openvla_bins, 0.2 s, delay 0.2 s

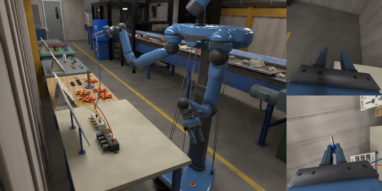R -385 -489 1751, -92 36 -18, 25 86 44, 15. L 303 248 1181, 30 90 -32, -90 15 -42, 42. Base. Camera 795, 1 -93 -37

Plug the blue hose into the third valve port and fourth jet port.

128 128 128 128 128 128 1 128 128 128 128 128 128 115 128 128 128
